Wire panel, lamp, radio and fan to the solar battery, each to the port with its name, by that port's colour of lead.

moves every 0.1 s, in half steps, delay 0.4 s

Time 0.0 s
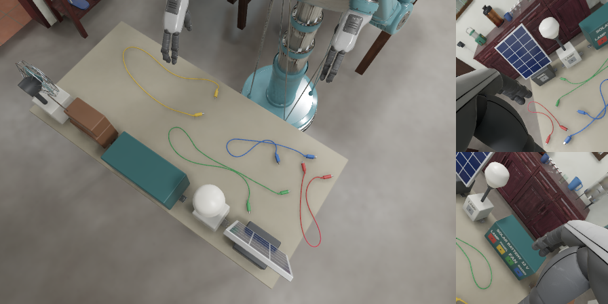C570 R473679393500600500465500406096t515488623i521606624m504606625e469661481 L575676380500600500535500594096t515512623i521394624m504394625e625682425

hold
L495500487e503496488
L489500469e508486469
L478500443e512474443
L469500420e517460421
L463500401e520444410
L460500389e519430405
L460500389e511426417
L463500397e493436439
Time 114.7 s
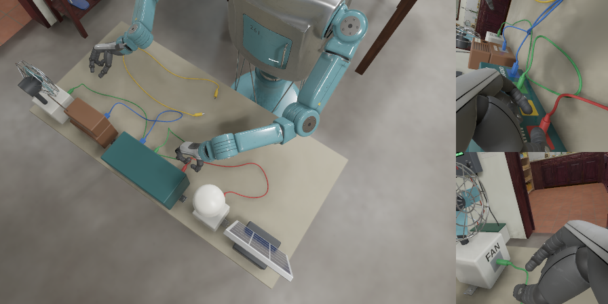C570 R385748416455562435417500556012t515528624i515567626m507544574e435727504 L472758329474589462583500444013t518473607i517433608m506456574e565728361

L487526505i500501500
L489526505
L494526503
L496520502
L500512500
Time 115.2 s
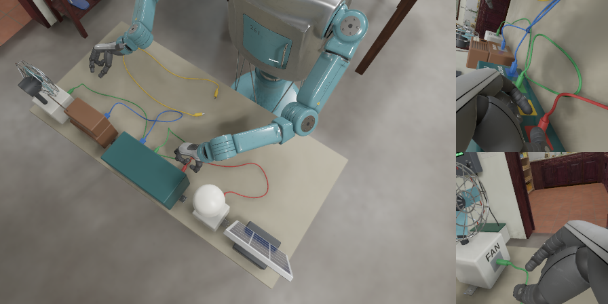C570 R385748416455562435417500556012t515528624i515567626m507544574e435727504 L471760330475589463582500443012t518472606i517433608m506456574e564729362

L500504500
hold
hold
Lt500496500i501505500
hold
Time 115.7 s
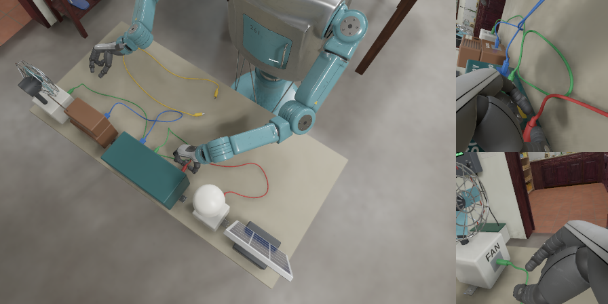C570 R385748416455561435417500556012t515528624i515567626m507544574e435727504 L469766330475589463582500443012t518472607i517434608m506456574e563730363

Li501505500
Lt500498500i501505500
Lt500498500i500505500
Lt500498500i500505500
Lt500497500i500505500
Lt500497500i501505500
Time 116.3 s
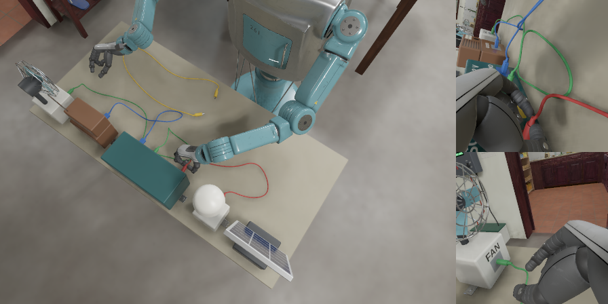C570 R385748416455561435417500556012t515528624i515567626m507544574e435727504 L469766330475589463583500443005t518468607i519440608m506456574e563730363

Lt500499498i501503498
Lt500494495i501508494m500500498
Lt501488492i502512491m500500497
Lt502486492i503513491m500500497
Lt501488495i502511494m500500497
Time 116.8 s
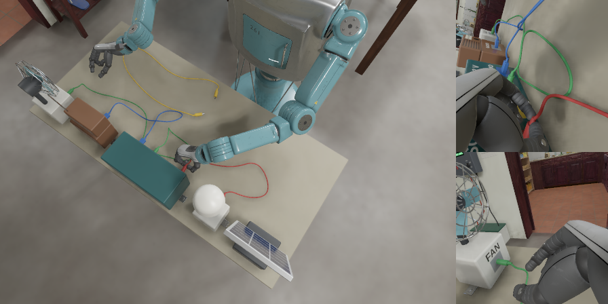C570 R385748416455561435417500556012t515528624i515567626m507544574e435727504 L469766330475589463583500444000t518466607i519444609m506456574e563730363

Lt500493498i501506497m500500497
Lt500495499i501505498m500500497
Lm500500497
L500500498t500494498i500506497m500500497
L499502494t500492497i500508496m500500497
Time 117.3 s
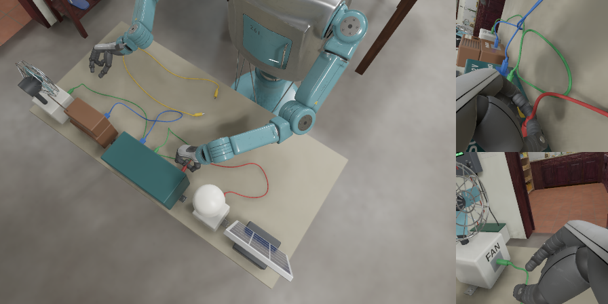C570 R385748416455561435417500556012t515528624i515567626m507544574e435727504 L469766330475589463583500444000t518462604i520449606m506456570e563730363

L499502490t501490496i501510495m500500497
L497502488500502500500t501489495i501511493m500499498
L498502486t501488494i500512492m500499498
L496502483500502500500t501487493i502514491
L494502479498502500500t501486493i503514491
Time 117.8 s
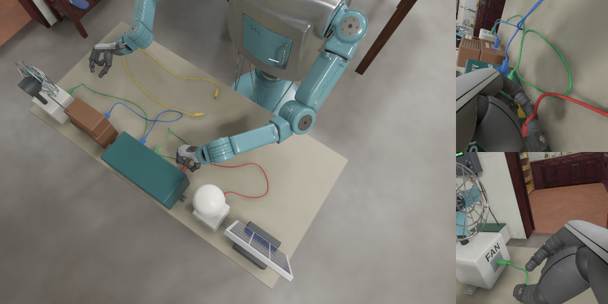C570 R385747416455561435417500556012t515528624i515567626m507544574e435727504 L469766330475589463582500443000t519462605i522449607m506456565e563730363

L493502477498502500500
L493500475
L491500473500502502500
L489500469
L498504496500498500500
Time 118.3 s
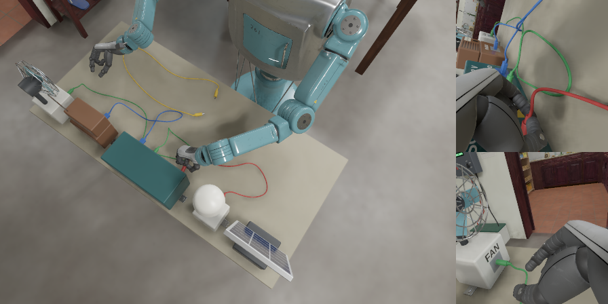C570 R386747416455561435417500556012t515528624i515567626m507544574e435727504 L469766330474589464581500441000t519460603i520449605m506455563e561729363

hold
L498502496502500498500
Lt500487493i503514491
hold
L497500494t500486492
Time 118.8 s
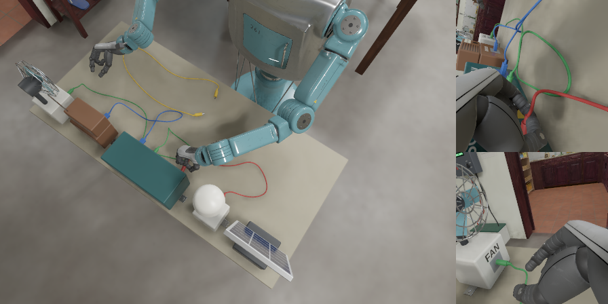C570 R385748416455562435417500556012t515528624i515567626m507544574e435727504 L469767330473589464580500440000t520459604i520450606m506455562e561729363

hold
L498500496t500492496i502507494m500500502
L500500496t498503500i499494499m500501507
L500500498t498510502i498484501m500500507
L500500500t498513503i498485501m500501509
Lt498512504i498489502
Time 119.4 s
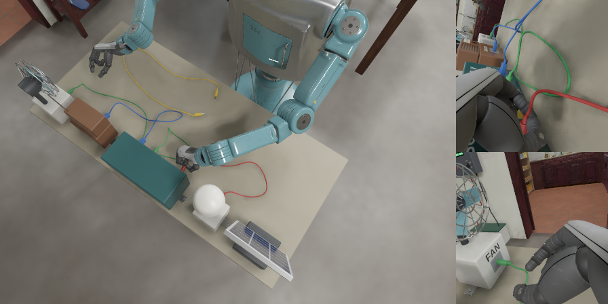C570 R385747416455561435417500556012t515528624i515567626m507544574e435727504 L469767330473590465580500440000t519459604i520451607m506455562e561728363

Lt499507501i499496500
Lt500503500
Lt500500499
L502498502
L507482509
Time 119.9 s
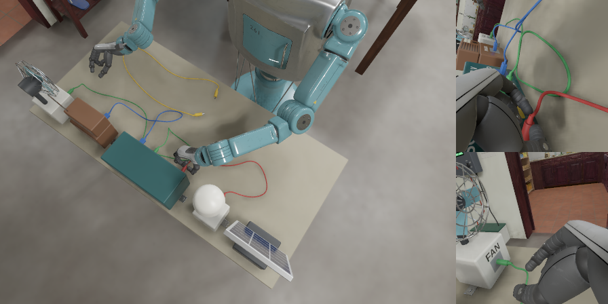C570 R385748416455561435417500556012t515528624i515567626m507544574e435727504 L469767330473589464580500440010t517471607i517435608m506457573e561729363

L516466516
L536452518
L556446518500498500500
L585452510500496500500
L606460502500496500500
